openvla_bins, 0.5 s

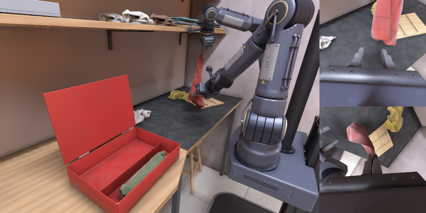R 247 -283 1007, 5 73 69, -5 -68 73, 2. L 213 -62 981, -26 24 93, 96 2 26, 43. Base. Camera 471, 2 -93 -38

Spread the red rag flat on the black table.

127 128 128 138 185 150 4 145 118 125 158 99 108 101 128 128 128
